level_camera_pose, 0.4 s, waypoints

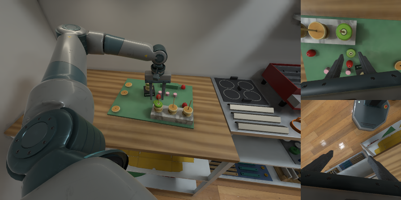R 463 339 19, 0 100 0, -68 0 73, 128. L 37 516 554, 0 100 -1, -100 0 1, 53. Base. Head 47 44. Camera 577, 0 70 72, 100 0 0
R616585255500600500432500573128 L509629389500600499400500501053 B500500500 E500500

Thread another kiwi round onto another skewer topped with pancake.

L509639389500600500400500501053
